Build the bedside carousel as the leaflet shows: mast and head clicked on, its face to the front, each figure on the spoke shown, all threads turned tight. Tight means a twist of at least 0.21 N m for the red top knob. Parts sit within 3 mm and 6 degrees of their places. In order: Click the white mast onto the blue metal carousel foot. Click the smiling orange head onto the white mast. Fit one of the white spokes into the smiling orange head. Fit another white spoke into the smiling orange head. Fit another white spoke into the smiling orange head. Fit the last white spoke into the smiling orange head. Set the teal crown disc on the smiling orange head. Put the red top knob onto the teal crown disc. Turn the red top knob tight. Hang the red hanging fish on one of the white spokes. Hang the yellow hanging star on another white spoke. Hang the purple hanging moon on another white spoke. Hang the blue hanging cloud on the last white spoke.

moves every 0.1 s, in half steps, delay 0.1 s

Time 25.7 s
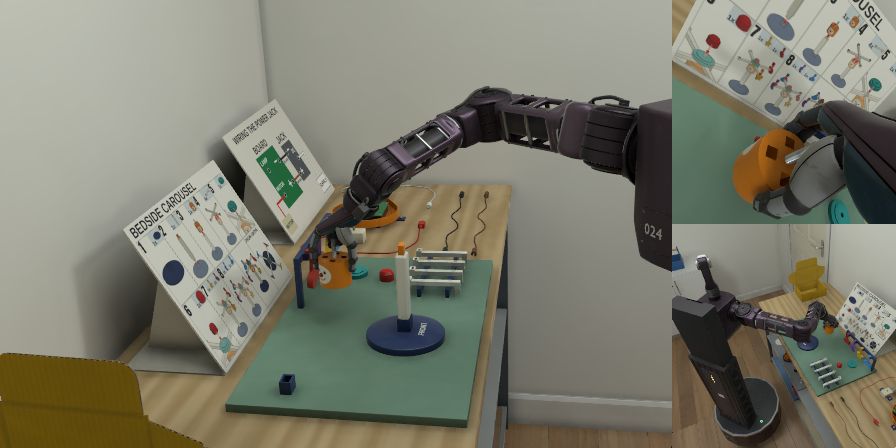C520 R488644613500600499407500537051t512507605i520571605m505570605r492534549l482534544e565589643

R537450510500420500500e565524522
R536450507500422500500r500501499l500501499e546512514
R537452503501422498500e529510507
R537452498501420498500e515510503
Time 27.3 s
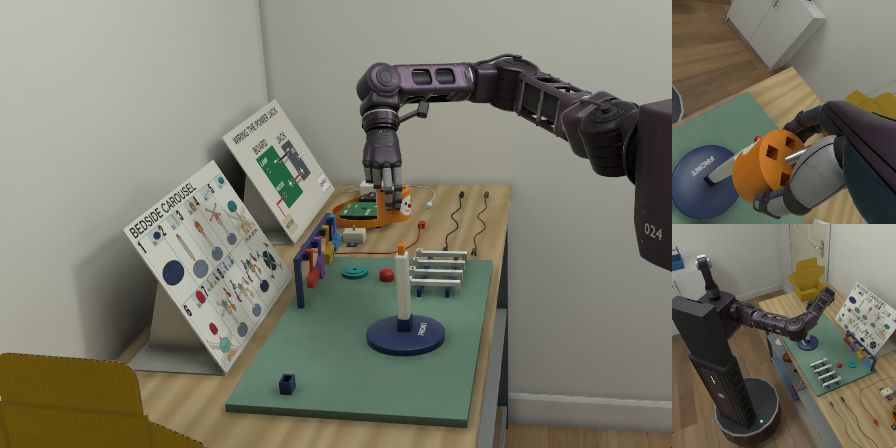C520 R514613602499600501505501400051t512507605i520571605m505570605r492535547l482535543e573574646

R508536470500466500500e471492485
R504538483500482500500e482494491
R503526495e493494496
R501512498e497496498
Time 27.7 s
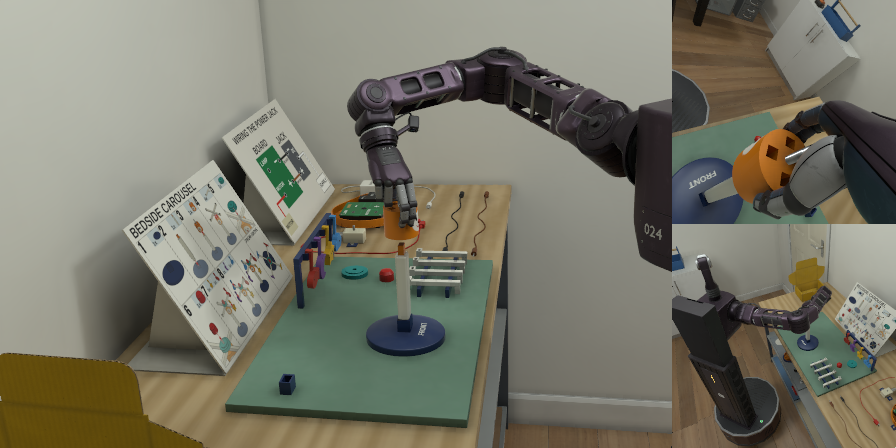C520 R516619595500600500530500405051t512507605i520571605m505570605r492535547l482535543e567571643

hold
hold
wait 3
R501500498
R501502498
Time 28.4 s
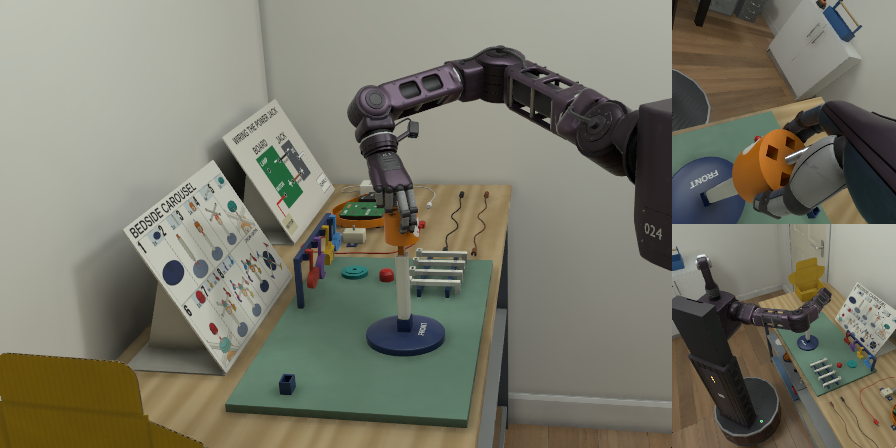C520 R516621595500600500530500405051t512507605i520571605m505570605r492535547l482535543e567571642

R499504497501500503500
R501504496
R501504496
R501506498
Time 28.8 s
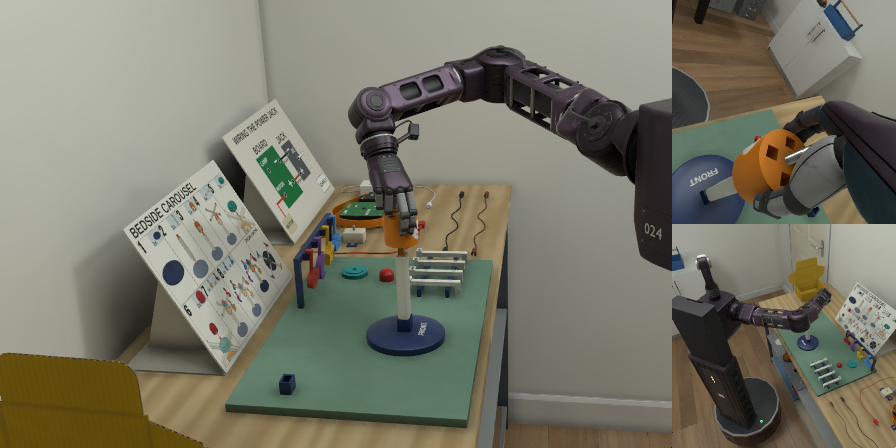C520 R516622595499600500530501404051t512507605i520571605m505570605r492535547l482535543e567570643

R501510498
R501508498
R501506498
R501502498
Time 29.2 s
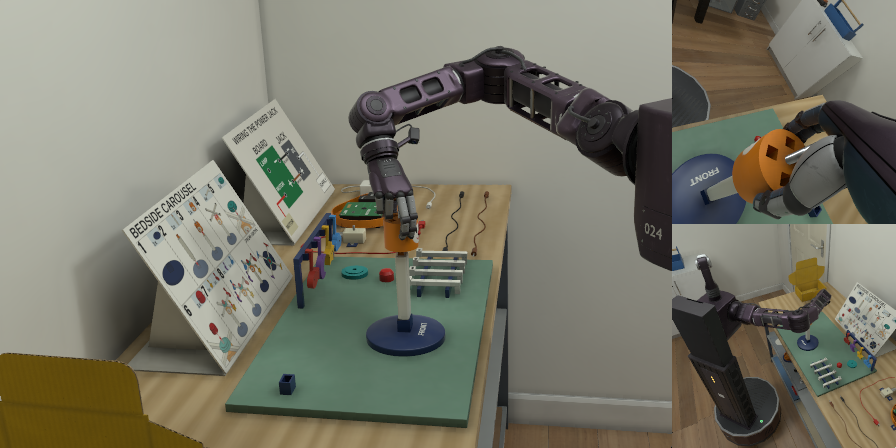C520 R516623595499600500530501405051t512507605i520571605m505570605r492535547l482535543e567571643

hold
hold
R501508498t501522497i499489499m500489498r499501500
R501514498t502526496i499487499m500488497
R501520498m500487497
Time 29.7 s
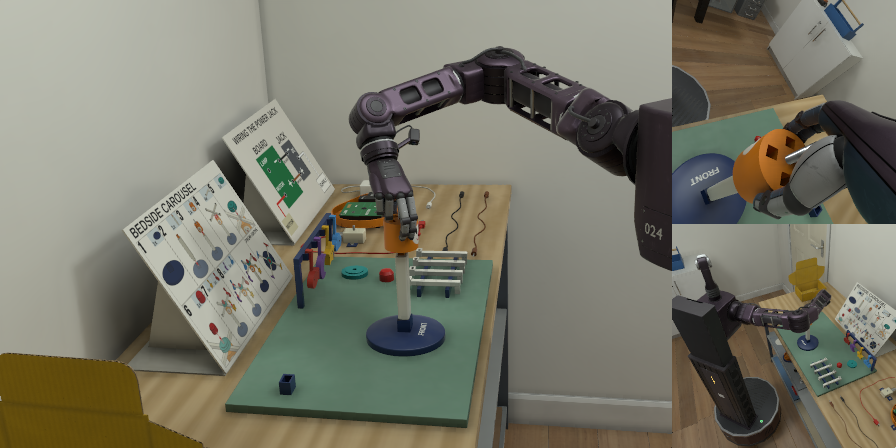C520 R516624595499600500530501404051t512507605i520571605m505570605r492535547l482535543e567571643

R499522497t502527495
R501522498
R501524498
R501522498
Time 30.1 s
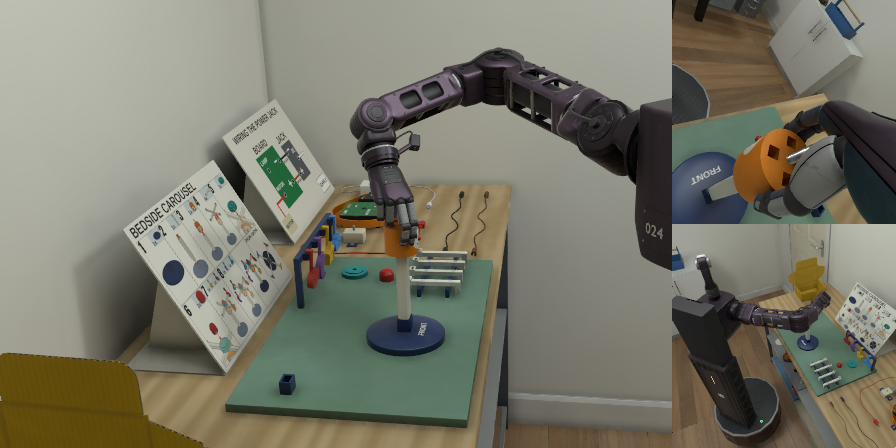C520 R516626595498600500529501404050t512507604i520570605m505569605r491536547l482535543e566571642

hold
hold
R500508500
R500502500
R499496497
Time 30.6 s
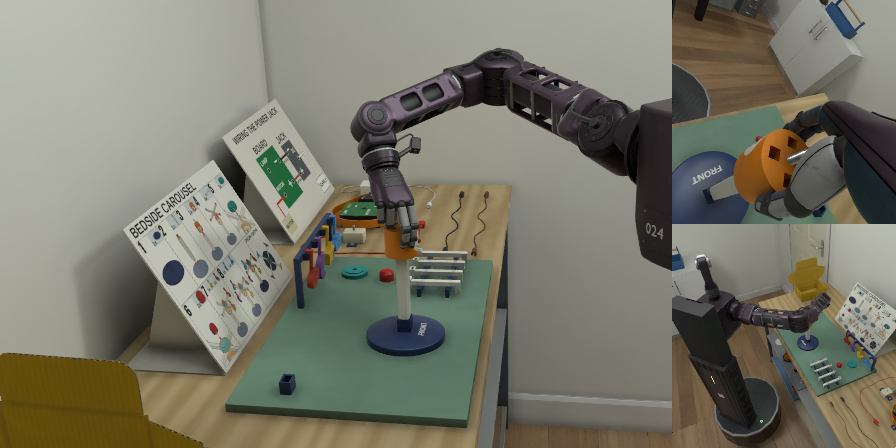C520 R516627595498600500530501404050t511507604i520570605m505569605r491536547l482535543e566572642

R501492498
hold
hold
Rt502520498i499490499m500490498
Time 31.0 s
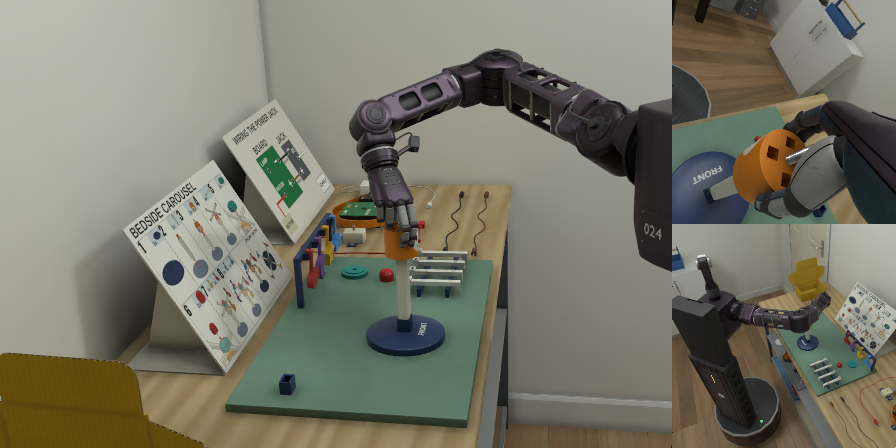C520 R516627595499600500530501405050t511507604i520571605m505570605r491536547l482535543e566572642

R501496498t501507500i500497500m500497500
Rt500499500i500501500m500501500
Rt500497500i500503500m500503500
R501498498t500496500i500505500m500505500
Rt501487499i500514500m500514500r500500501l500499503
Rt501490500i500510500m500511500r500498505l501498504
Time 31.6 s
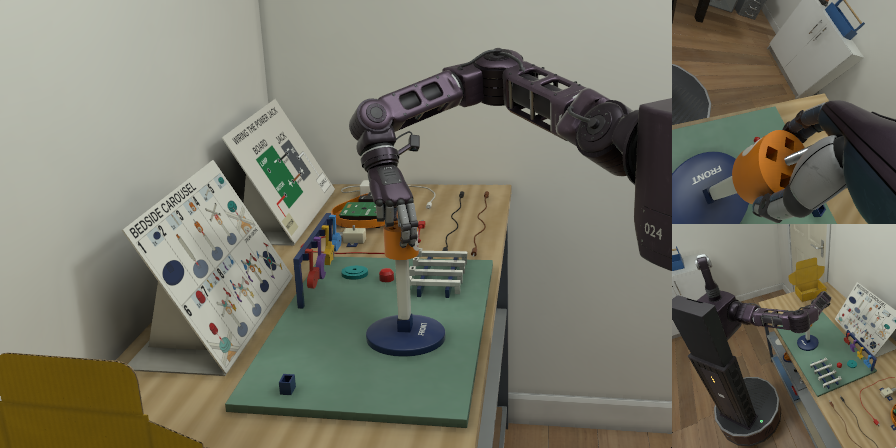C520 R516626595499600500530501404057t511504604i520574605m505573605r491536547l482535543e566571643

Rt501494500r500499504l501497504
Rm500501500r501498504l501499503
Rt500501500r501499503l500500502
Rl500500502
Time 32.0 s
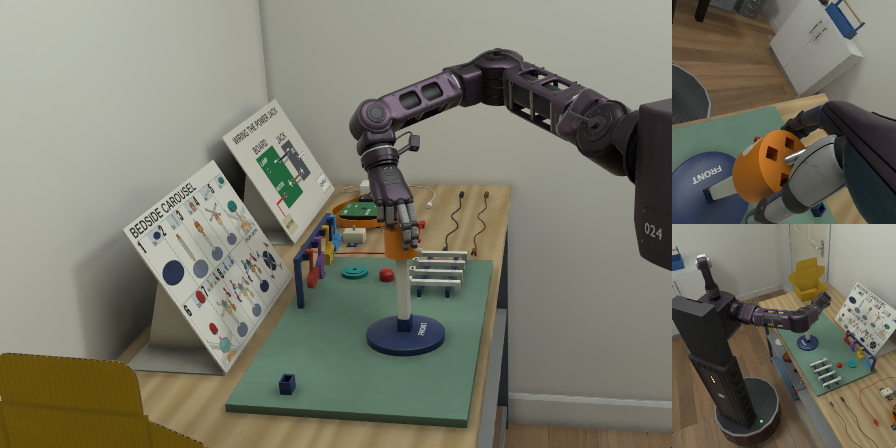C520 R516627595499600500530501404077t513494604i520584605m505584605r491534552l482533547e566572642

R501500496r500500502
Rl500500502
hold
R501500498
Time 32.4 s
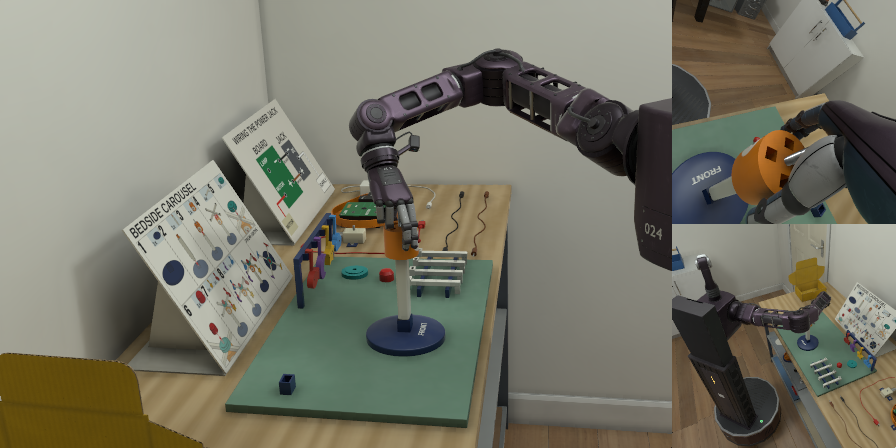C520 R516627595499600500530501404077t513495604i520584605m505584605r492533555l482533549e566572642

hold
hold
R501480498t500503501i500499500m500499500
R501460498t500511502i500496501m500496500r500500499l500500499
R504452498t500505500i500495500m500496500r500500501l501500500
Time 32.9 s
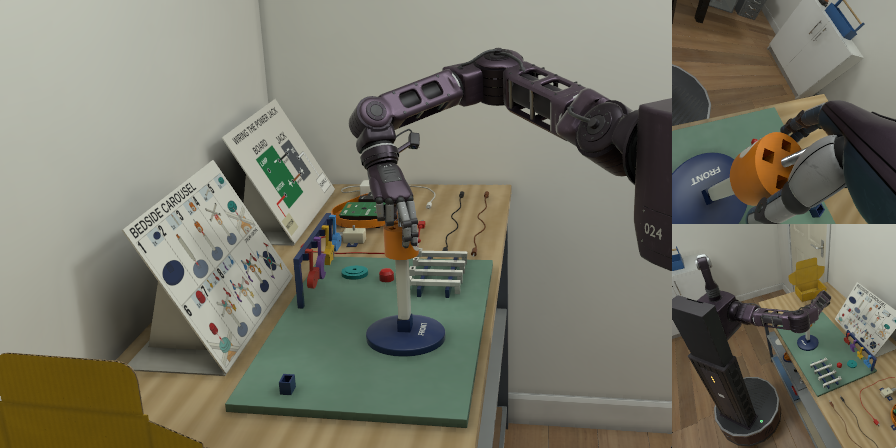C520 R516624595499600500530501405074t513496605i520583606m505583605r492533555l482533550e566571643

R513456499t500508499i500490500m500490500e514474500
R537472503500504500500t500506499i500491499m500494500e535456505
R560490511500510500500t500506500i500490500m500491500e562440508
R580508525500514500500t500504500i500496500m500495500
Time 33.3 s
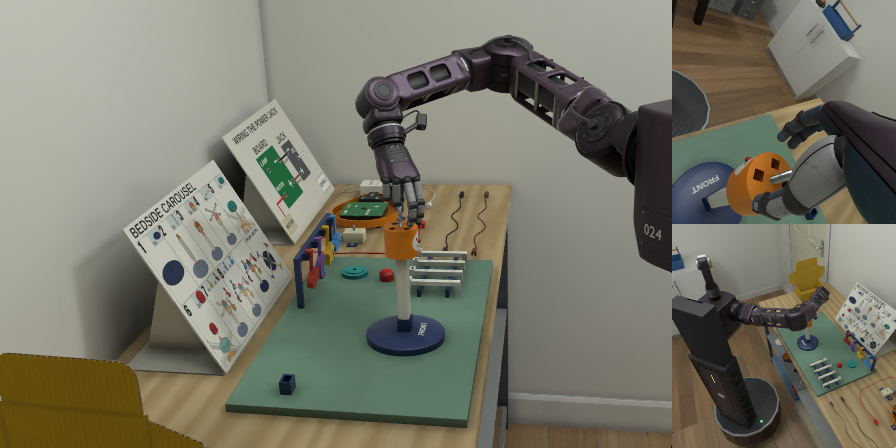C520 R521617595499600501528501404054t513506605i520572605m505575605r492533556l483533550e570566643

R591524540498518499500t500509500i500495500m500490500
R590540560498524499500t500503500i500495500m500495500
R580554578499530497500t500508500i500495500m500494500
R557564591501530498500t500504500i500495500m500494500e577510511
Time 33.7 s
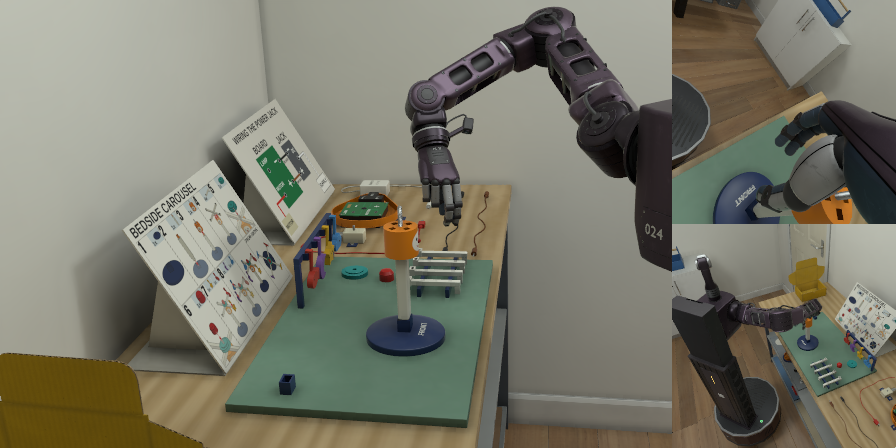C520 R539623606498600500513500401040t513513605i520565606m505566606r492533556l483533550e590556645

R535570598501530498500i500494500e549530514
R512578600501530498500t500502500i500498500m500498500
R496582596501528498500t500508498i500496499m500496498r500500499l500500499
R485588584501524498500t500503500i500499500m500498500l499500500e482568519
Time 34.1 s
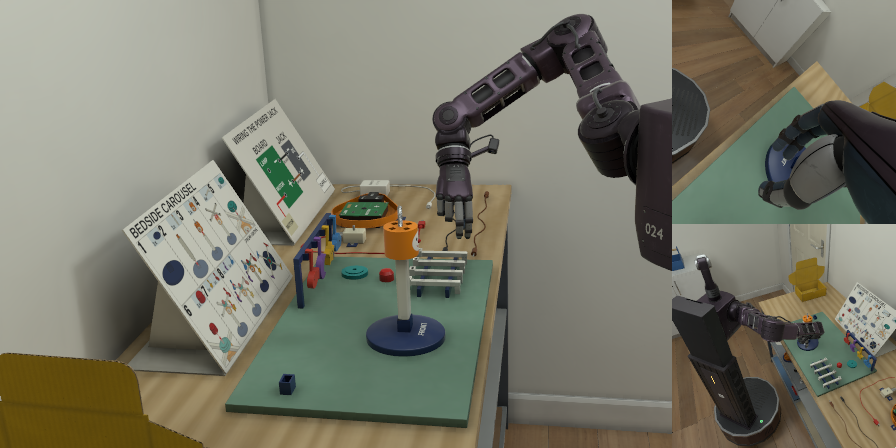C520 R546638626499600499491499400030t513517605i520560606m505560605r492533556l483533550e602560647

R480590566501518498500t501508498i500494499m500495499l500500499e474570517
R483578539503512499500t500498500i500501500m500501500l500500501e471558512
R490560515t500498500i500501500m500501500r500500501e477540506
R494532501503502499500e489520502
